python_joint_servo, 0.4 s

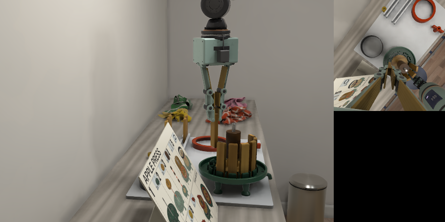R joints 4 22 111 0 47 57, 684 -42 264, -1 0 -100, -87 -50 1, 10. Torso joints 157. Base. Camera 638 1205 558, 15 -96 -22, -99 -16 -1
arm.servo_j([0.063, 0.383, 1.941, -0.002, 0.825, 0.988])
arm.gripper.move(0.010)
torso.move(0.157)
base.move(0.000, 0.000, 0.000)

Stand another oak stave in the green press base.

arm.servo_j([0.063, 0.448, 2.006, -0.004, 0.688, 0.990])
arm.gripper.move(0.000)
